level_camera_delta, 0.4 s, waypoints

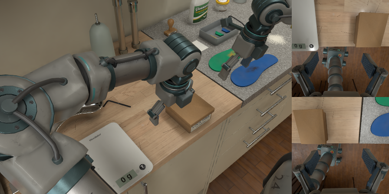R 246 517 594, -17 98 8, 78 9 62, 96. L 44 517 440, -4 98 19, 80 -8 59, 96. Base. Camera 679, -3 72 69, 100 4 0

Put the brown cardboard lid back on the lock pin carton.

done
